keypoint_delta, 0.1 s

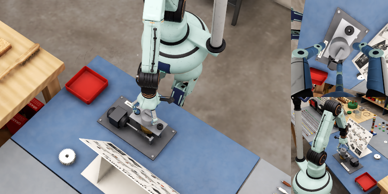R 9 1558 935, 0 100 -1, -61 -1 -79, 79, tips 0 -49 147, 40 23 147, -40 23 147. Base. Camera 1711, 0 84 55, 100 0 0

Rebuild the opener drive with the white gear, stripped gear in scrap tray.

R499521500503500503497500496t500501500i501501500m499501500 B500500500
